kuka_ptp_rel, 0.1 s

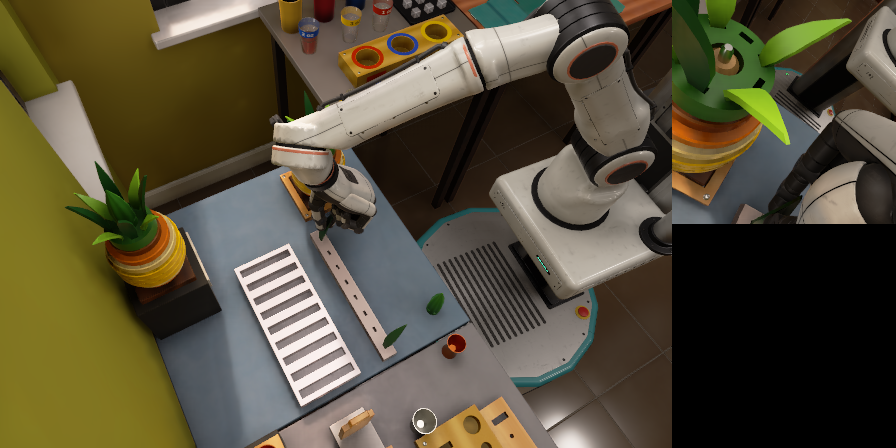R joints 13 30 89 -31 97 136, 583 -137 80, 29 7 -95, -96 0 -29, 0, tips 22 54 176, 24 74 178, 9 62 100, -14 57 89, -30 57 80. Torso joints 461. Base. Camera 793 313 982, -22 -43 -88, -92 39 4

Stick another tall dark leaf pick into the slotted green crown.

PTP_REL {A1 0.07, A2 -0.31, A3 -0.14, A4 -0.28, A5 0.59, A6 -0.33}
GRIP(0.2)
SET_middle({middle_x 0.0, middle_y 0.0, middle_z -2.1})
SET_ring({ring_x 0.0, ring_y 1.0, ring_z -1.0})
SET_little({little_x 0.1, little_y 0.7, little_z -1.3})
